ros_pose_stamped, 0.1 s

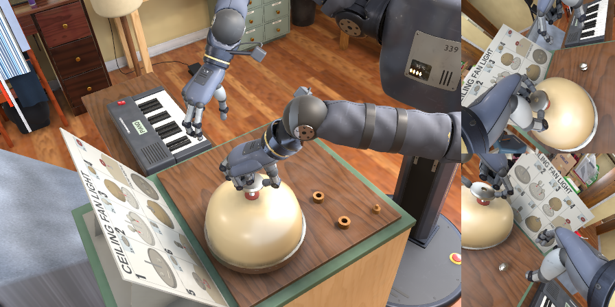R 540 -323 185, 0 0 -100, 100 0 0, 70, tips 15 4 124, 24 89 126, 6 89 125, -10 40 66, -21 39 59. L 615 -132 170, -1 0 -100, -46 89 0, 28, tips 16 -18 107, 16 -77 108, 6 -45 63, -10 -42 56, -22 -42 51. Camera 1018 266 778, -49 -55 -67, -68 73 -9
right_pose: {position: {x: 0.5400, y: -0.3228, z: 0.1850}, orientation: {x: -0.708, y: -0.706, z: -0.001, w: 0.002}}
right_gripper: {position: 0.0698}
right_thumb: {thumb_x: 0.0153, thumb_y: 0.0044, thumb_z: 0.1243}
right_index: {index_x: 0.0237, index_y: 0.0892, index_z: 0.1257}
right_middle: {middle_x: 0.0063, middle_y: 0.0892, middle_z: 0.1251}
right_ring: {ring_x: -0.0098, ring_y: 0.0404, ring_z: 0.0662}
right_little: {little_x: -0.0208, little_y: 0.0395, little_z: 0.0592}
left_pose: {position: {x: 0.6148, y: -0.1321, z: 0.1700}, orientation: {x: 0.235, y: -0.972, z: 0.000, w: 0.003}}
left_gripper: {position: 0.0280}
left_thumb: {thumb_x: 0.0163, thumb_y: -0.0180, thumb_z: 0.1073}
left_index: {index_x: 0.0159, index_y: -0.0770, index_z: 0.1081}
left_middle: {middle_x: 0.0065, middle_y: -0.0449, middle_z: 0.0627}
left_ring: {ring_x: -0.0099, ring_y: -0.0423, ring_z: 0.0562}
left_little: {little_x: -0.0217, little_y: -0.0416, little_z: 0.0514}

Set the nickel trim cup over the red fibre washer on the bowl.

right_pose: {position: {x: 0.5401, y: -0.3228, z: 0.1848}, orientation: {x: -0.708, y: -0.706, z: -0.001, w: 0.002}}
right_gripper: {position: 0.0704}
right_thumb: {thumb_x: 0.0154, thumb_y: 0.0041, thumb_z: 0.1243}
right_index: {index_x: 0.0237, index_y: 0.0886, index_z: 0.1257}
right_middle: {middle_x: 0.0060, middle_y: 0.0896, middle_z: 0.1250}
right_ring: {ring_x: -0.0098, ring_y: 0.0405, ring_z: 0.0664}
right_little: {little_x: -0.0214, little_y: 0.0395, little_z: 0.0592}
left_pose: {position: {x: 0.6151, y: -0.1324, z: 0.1686}, orientation: {x: 0.235, y: -0.972, z: 0.000, w: 0.002}}
left_gripper: {position: 0.0128}
left_thumb: {thumb_x: 0.0161, thumb_y: -0.0278, thumb_z: 0.1040}
left_index: {index_x: 0.0174, index_y: -0.0652, index_z: 0.1045}
left_middle: {middle_x: 0.0065, middle_y: -0.0449, middle_z: 0.0626}
left_ring: {ring_x: -0.0100, ring_y: -0.0425, ring_z: 0.0559}
left_little: {little_x: -0.0214, little_y: -0.0416, little_z: 0.0513}
